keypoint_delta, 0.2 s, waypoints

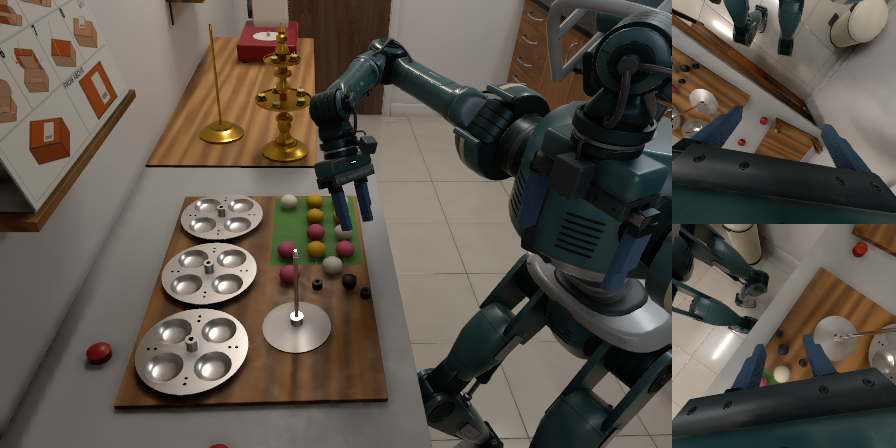R 54 550 787, 26 87 -42, -65 -16 -74, 52. L 263 338 444, 0 100 0, 44 0 -90, 110. Base. Camera 729, 2 58 81, 100 -3 0

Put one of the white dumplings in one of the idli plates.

R488551534506484460480491488 L500500500 B500500500
